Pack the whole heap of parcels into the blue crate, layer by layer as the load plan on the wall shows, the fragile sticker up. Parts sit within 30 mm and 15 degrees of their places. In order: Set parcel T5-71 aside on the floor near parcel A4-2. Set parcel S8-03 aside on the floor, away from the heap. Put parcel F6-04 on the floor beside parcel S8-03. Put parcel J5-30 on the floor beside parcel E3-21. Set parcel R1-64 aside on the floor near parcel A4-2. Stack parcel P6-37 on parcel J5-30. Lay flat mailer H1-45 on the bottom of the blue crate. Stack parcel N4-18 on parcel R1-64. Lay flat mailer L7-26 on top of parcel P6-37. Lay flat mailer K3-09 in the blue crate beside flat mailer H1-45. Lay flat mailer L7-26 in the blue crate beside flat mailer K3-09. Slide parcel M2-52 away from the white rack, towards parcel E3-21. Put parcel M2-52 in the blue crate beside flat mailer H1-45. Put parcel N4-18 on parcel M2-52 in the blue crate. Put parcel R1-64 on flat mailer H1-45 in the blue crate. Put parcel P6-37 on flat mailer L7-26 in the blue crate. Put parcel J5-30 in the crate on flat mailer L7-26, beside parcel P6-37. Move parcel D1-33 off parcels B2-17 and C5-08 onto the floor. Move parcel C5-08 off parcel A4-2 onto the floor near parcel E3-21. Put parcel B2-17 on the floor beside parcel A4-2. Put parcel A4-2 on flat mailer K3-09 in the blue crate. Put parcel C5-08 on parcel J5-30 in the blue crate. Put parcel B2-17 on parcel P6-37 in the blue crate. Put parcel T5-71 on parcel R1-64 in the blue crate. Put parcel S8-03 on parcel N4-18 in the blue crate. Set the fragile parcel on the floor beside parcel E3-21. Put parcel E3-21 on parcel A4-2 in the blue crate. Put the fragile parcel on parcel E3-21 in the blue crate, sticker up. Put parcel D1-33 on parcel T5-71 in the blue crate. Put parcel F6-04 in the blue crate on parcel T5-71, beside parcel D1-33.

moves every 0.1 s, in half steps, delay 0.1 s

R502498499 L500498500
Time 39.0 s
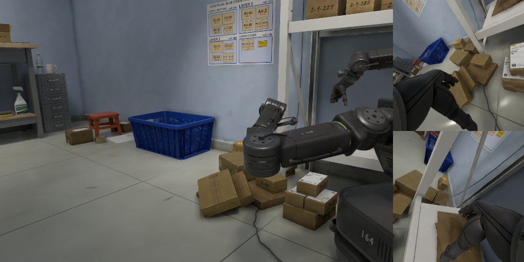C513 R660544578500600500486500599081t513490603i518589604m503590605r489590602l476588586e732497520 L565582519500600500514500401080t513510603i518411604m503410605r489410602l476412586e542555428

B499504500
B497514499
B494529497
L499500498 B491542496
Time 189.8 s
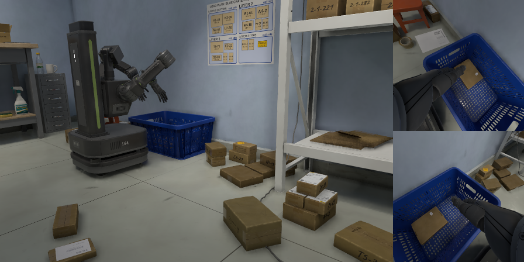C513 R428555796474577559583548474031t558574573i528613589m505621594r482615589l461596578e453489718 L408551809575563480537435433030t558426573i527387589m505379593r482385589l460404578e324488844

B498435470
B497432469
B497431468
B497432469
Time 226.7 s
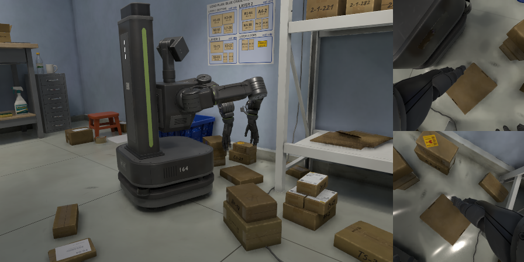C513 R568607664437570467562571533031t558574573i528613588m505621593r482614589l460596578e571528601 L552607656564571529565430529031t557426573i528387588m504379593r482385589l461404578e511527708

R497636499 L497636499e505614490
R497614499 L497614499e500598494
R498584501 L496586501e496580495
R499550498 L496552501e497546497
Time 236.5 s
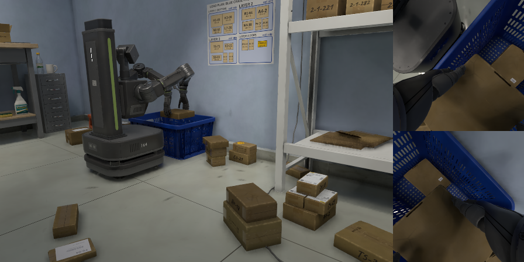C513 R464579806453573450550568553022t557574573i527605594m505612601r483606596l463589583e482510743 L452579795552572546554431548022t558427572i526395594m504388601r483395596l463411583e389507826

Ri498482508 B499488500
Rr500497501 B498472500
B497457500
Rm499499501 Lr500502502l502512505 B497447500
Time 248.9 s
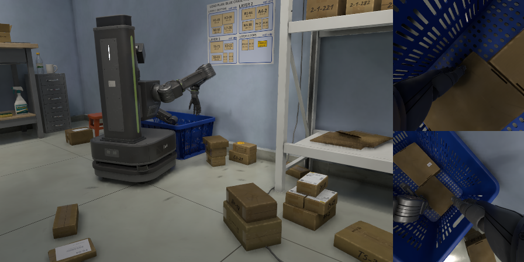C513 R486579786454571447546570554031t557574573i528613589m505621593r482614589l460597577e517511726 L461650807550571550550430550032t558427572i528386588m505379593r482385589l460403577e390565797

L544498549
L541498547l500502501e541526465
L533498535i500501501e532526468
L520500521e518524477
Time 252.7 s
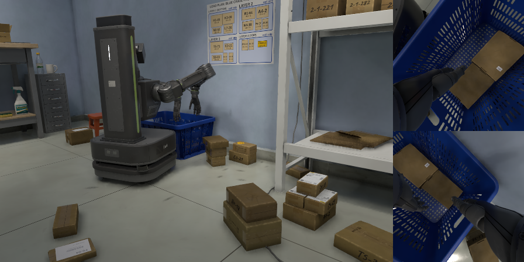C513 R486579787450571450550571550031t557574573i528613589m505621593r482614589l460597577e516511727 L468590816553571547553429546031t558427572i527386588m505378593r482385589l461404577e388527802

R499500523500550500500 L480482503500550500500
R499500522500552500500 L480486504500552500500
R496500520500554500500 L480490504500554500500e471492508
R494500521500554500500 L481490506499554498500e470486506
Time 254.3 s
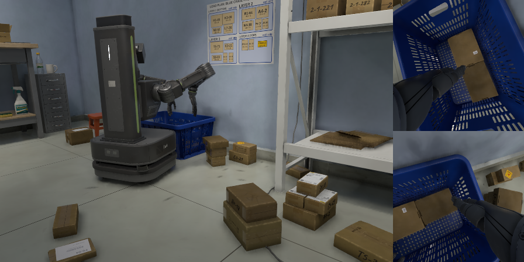C513 R481580801432570523566572478031t557574573i528613589m505621593r482614589l460597577e516510727 L461583817566570473565428474031t558427572i527386588m505378593r482385589l461404577e375521805

R479500511500546500500e493498511 L501490504499546498500e515492495
R482500508500538500500e491494510 L501492502499538498500
R487500506500526500500e492496509 L501494502500526500500
R492500503500516500500e495496504
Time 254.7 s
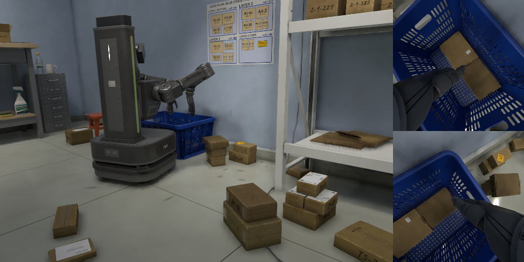C513 R478581804440570539558572462031t557574573i528613589m505621593r482614589l460597577e515510729 L461581817558569457556428459031t558427572i527386588m505378593r482385589l461404577e377519804

R496498501
hold
hold
hold
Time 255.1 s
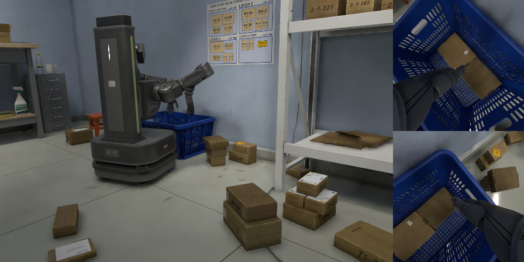C513 R477581804443570543556572458031t557574573i528613589m505621593r482614589l460597577e514509729 L461581818555569453553428455031t558427572i527386588m505378593r482385589l461404577e378519804

B500500498
B499498490
B498494477
B496490463
B494487450
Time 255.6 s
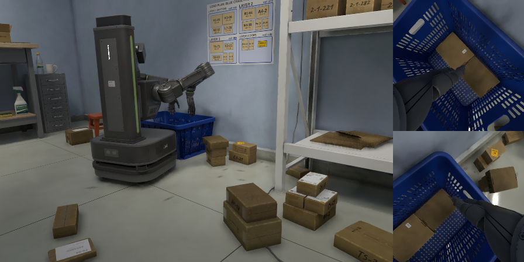C513 R481581801444570544554571456031t557574573i528613589m505621593r482614589l460597577e516509725 L465581815553569451552428454031t558427572i527386588m505378593r482385589l461404577e382519804

B493485440
L499498498 B492484431
B492483426
B491481423
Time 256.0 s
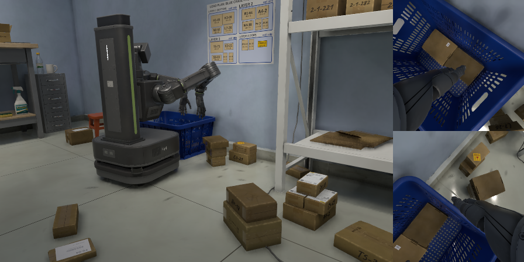C513 R502581781452570553546572448031t557574573i528613589m505621593r482614589l460597577e523509700 L488581797544569443543428446031t558427572i527386588m505378593r482385589l461404577e405519800

B491481423
B491482425
B492483430
B493485438
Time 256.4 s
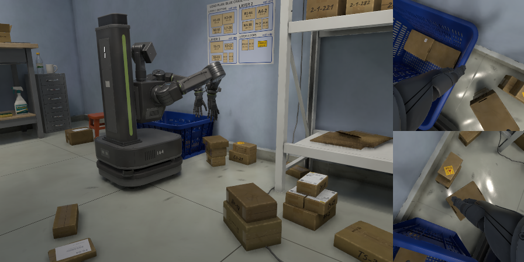C513 R524581750465570563533572439031t557574573i528613589m505621593r482614589l460597577e527509666 L514581768531570435530428437031t558427572i527386588m505378593r482385589l461404577e433519790

B495487448
B496490460
B497494473
B498497487
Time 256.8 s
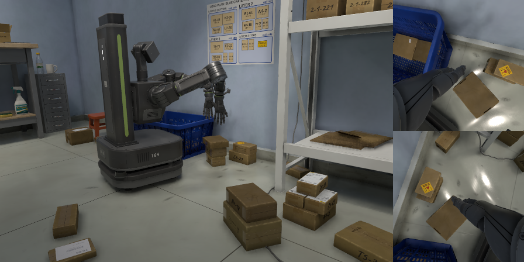C513 R535581725475570567523572434031t557574573i528613589m505621593r482614589l460597577e525509642 L528581745520570431520428433031t558427572i527386588m505378593r482385589l461404577e452519779

L498498501499500498500
hold
hold
hold
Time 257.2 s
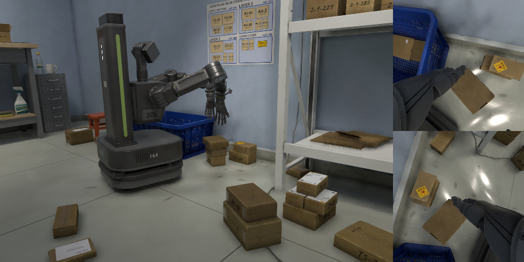C513 R536581721477570568522572434031t557574573i528613589m505621593r482614589l460597577e524509638 L530581742519569430518428433031t558427572i527386588m505378593r482385589l461404577e454519777

R500512500 L500512500
R500530500e511526501 L500530500
R500564500e518546502 L499562498
R499590498502500499500 L501590497
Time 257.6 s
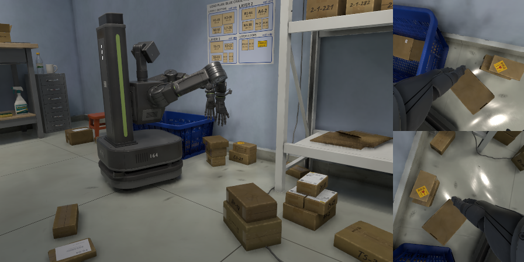C513 R536582721477570568522572434031t557574573i528613589m505621593r482614589l460597577e524510639 L530582742519569430518428433031t558427572i527386588m505378593r482385589l461404577e454520777

R499600498 L501600497
R499598498 L499600498
R500590500e515560512 L499592498
R500586500e513560513 L498586501
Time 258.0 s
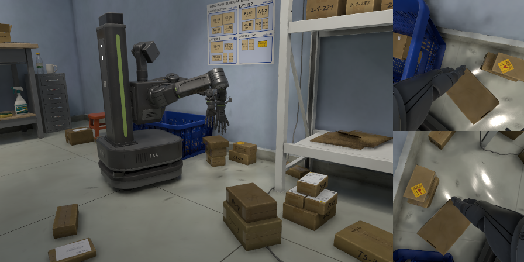C513 R536596721477569568522572434031t557574573i528613589m505621593r482614589l460597577e527518640 L530596741519569430518428433031t558427572i527386588m505378593r482385589l461404577e456527777

R500576500e510556511 L498576501
R499566498 L500564500
R499560498 L498560501
R499556498 L500556500m500500501
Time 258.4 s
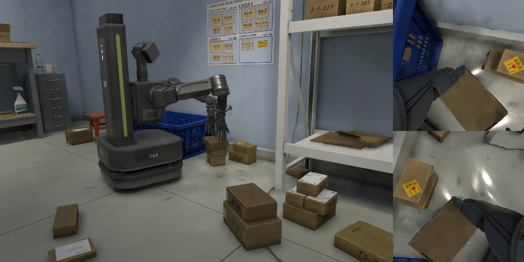C513 R536609721477569568522572434031t557574573i528613589m505621593r482614589l460597577e529527642 L530609741519569430518428433031t558427572i527386588m505378593r482385589l461404577e458534776

R500546500 L498546501
R498532501i500499501m500496503r500497502l501498502 L499532498i500502501m500504503r500499498l500503503
R497516505i499497502r500496503l501496503 L503516495i500504503m500503502r500501500
R495506510m500493505r501495504 L503508489i499504503m500503502r501504502l501505504
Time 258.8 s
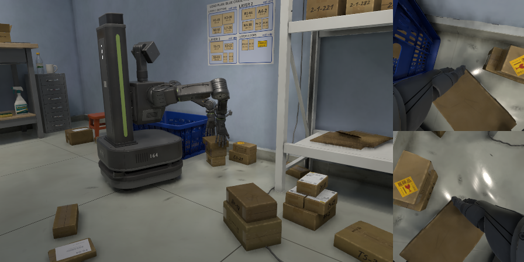C513 R536616721477569568522572434030t557574573i528613589m505621594r482614590l461596577e530531643 L530616741519569430518428433031t558427572i527387589m505379594r482385589l461405578e459539775

R496500514i499497502m500495504r501495504l501495503 L504502486i499506504m500506504r501505504l501504503
R494500515i500499500m500498502r500499501l500499501 L504500486r501507505
Ri500498501m500497502r500499501l500498502 L503498489t499499500i500501501m500501501r500503502
Rt498501499i500497502m500495503r500497502l501497502 Lt498498500i500502502m500501501r500503502l501503502
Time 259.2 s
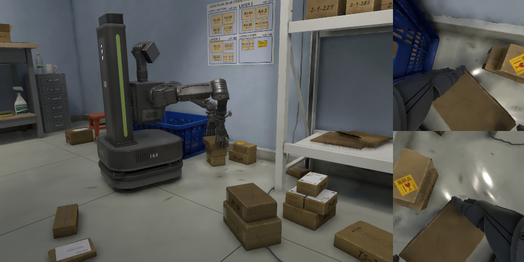C513 R536617723477570568522572434026t557574573i527610591m505615598r483609593l462593580e530532645 L530618740519569431518428433025t558427572i527392592m505386598r483390593l462408581e459540774

Rt498502499i500495504m500492505r501494504l501495504 Lt496497499i500504503m500502502r500503502l501504503
R497498505t497502499i499494504m500491505r501493504l502494504 Lt495497499m500503502l501505503
Rt496503499i499496503m500493505r500495503l501495503 Lt497498499i499505503m500504502
Ri499495504r500495503l501496502 Lt497498499m500505503r501507505l501505503
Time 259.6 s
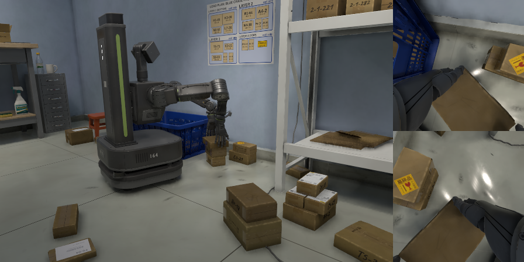C513 R536618723477570567523571433023t555576572i527608592m505614599r483608594l462592581e530532646 L531617740518570431518429432023t554424572i527391592m505385599r483392593l462407581e460540774

R498494507t504497501i500498502m499500500r500499501l500498501 L501496491r501506504
R496484508i500497502 L501484491t498498499i500504503m500503502r501505503
R496468508 L501468491t506504502i500503502m500501501r500501501l500503502
R496440508i500495503l501496503 L502440493r500501501
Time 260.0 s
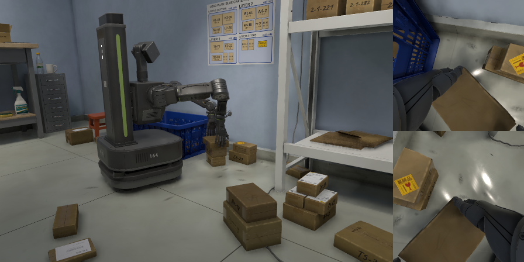C513 R536617723477570567523571433024t556575572i527609592m505615598r483608594l462592580e529532646 L531617740518570431518429432020t551422571i526392593m505386599r483393595l462408581e460539774

R498414507i500494504m500497502r500496502 L502414493r500502501e492450507
R497390505l501495504 L502390493i500505503m500503501l501504503e489434506
R497374505i499493504m500497502l501495504 L500376494r500504502l501505503e487432506
R496372506503504501500i499493504r500496502l501494504 L500372494497502499500i500506504m500503502l501506504e485434505
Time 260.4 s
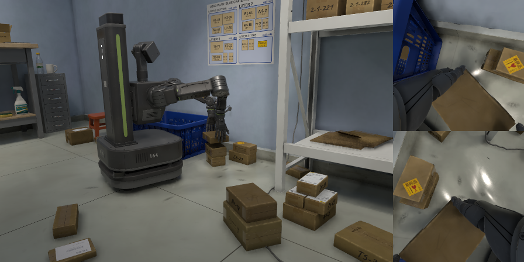C513 R536607723477570567523571433025t558574573i527608592m505614599r483608594l462592581e529526643 L531607740519570431518429432025t558426573i527392592m505385599r483392594l462407580e458533775

R491380510503508501500i499493504m500497502r500496503 L499380496497506499500m500503502r501504503l501506504
R482408510503516501500l502494504 L499408498497516499500i499506504l501506504
R475436513504526501500i500493504 L499438503497526499500m500503502l501507504
R467462515504538501500r501496502l502494504 L497462505496536499500i499507504m500503502r500504503
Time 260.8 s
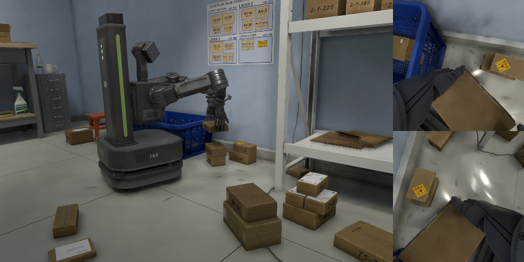C513 R535589723479571568521571433024t558574573i526607593m505613599r483607595l462591582e527517640 L530589740516571431516429431024t558426573i527393593m505386599r483392594l462408581e456523776

R462476519504546499500i499493505m499497502l502493503 L496476508496544499500r500505503l502507504e506500494
R458482520502550499500i499492505e486466528 L496482508496548499500i499507504m500503502l502507504e509498489
R457484523503552501500e486464532 L496484506496550499500i499507505l502507504e510498486
R456484525504554501500 L495486504496550499500m500503502e509494484
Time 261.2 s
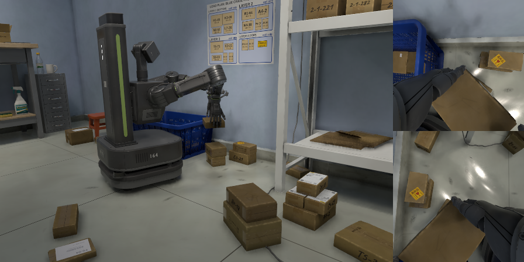C513 R531585725494571571507571430023t558574573i527606594m505613600r483606595l462590582e525513641 L530584743501571429501429429023t558426573i526393593m505387599r483393595l462410582e456522775

R456484525504554501500l501493504 L494486502496550499500e513492481
R456484527504554499500r500497502 L494486502496552501500i499508505e513492477
R459484529504554499500 L494486500496552501500l501507504e513494477
R460486530504554499500 L491486499498552501500e514496478
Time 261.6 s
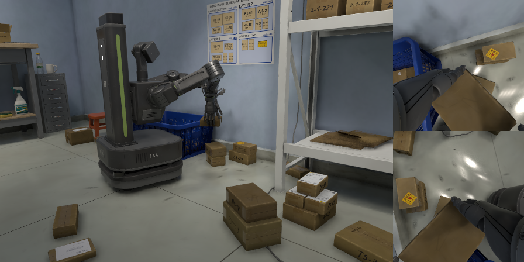C513 R525582727513571570487571430023t558574573i527606594m504613600r483606595l462590582e523507646 L528582745482570431483429432023t558426573i526393594m505387600r483394595l462410582e458521773

R460486532504554499500m500498501 L489488499496550501500i499509504r501504502e513498481
R460486532504554499500i499492505l502493505 L489488497496550501500l502507504e512494479
R463486534504554499500 L488488496496550501500e513488475
R465484533504552499500 L488488496496550501500i499509505e509482472
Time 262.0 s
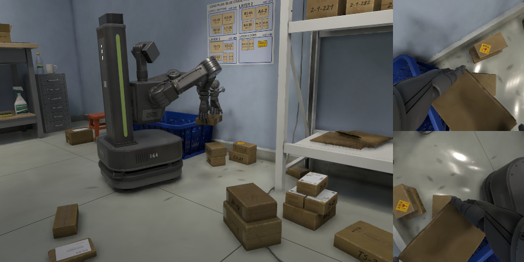C513 R519581730531571563469570436023t558574573i526606594m504613600r483606595l462591582e519502653 L527580747464570439465429439023t558426573i526394594m505387600r483394595l462410582e460520770

R468486532504548499500l502492505 L485488494496548501500l501507504e511480471
R476488529504540499500i499491504 L485490494496538501500e511484477
R485490524505530496500m500499501r501497503l502491505 L487492494497528503500e507490483
R493492517505520496500
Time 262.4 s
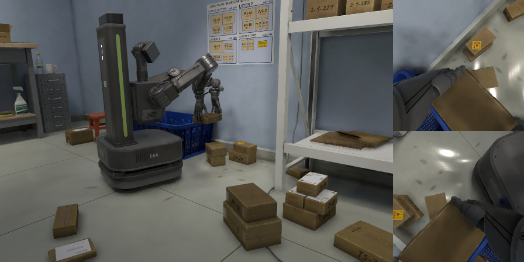C513 R513579734546571553454570446023t558574573i526606594m505613600r483606595l462591582e515498661 L526579747450571450450429450023t558426573i527394594m505387600r483394595l462410582e461516766

L491498492497508503500
Ri499491505r501496502
Rr501497501 L493500492i499509506l502508505
R506498506r501496501l503491504 Lr500503503
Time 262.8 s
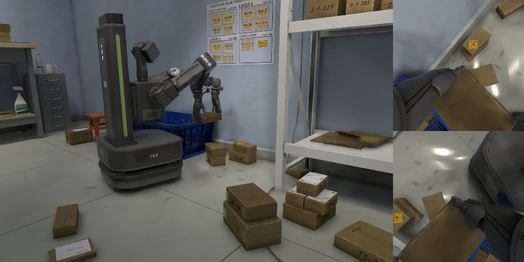C513 R512578735550571550451571450023t558574573i526606594m505613600r483606596l462590582e513497663 L525578748447571453447429454023t558426573i527394594m505387600r483394595l462410582e461516764

Li499510506
B500501501
Ri499491505r500497502 Lm500502501 B498507506
Ll502508504 B493519515
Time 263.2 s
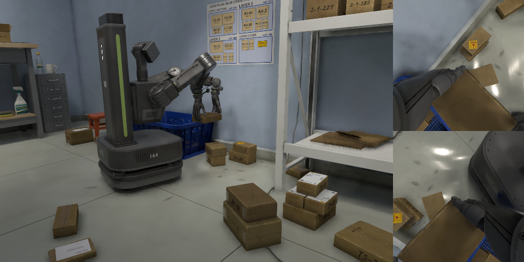C513 R512578735550571550450571450023t558574573i527606594m505613600r483606595l463589582e513497664 L525578748447571453446429454023t558426573i527394594m505387600r483394596l462410583e461516764

Ri499491506r500498502 Lr500503501 B488533527
B484545537
Li498510505r500503501 B481553544
Rl501492505 B479558547
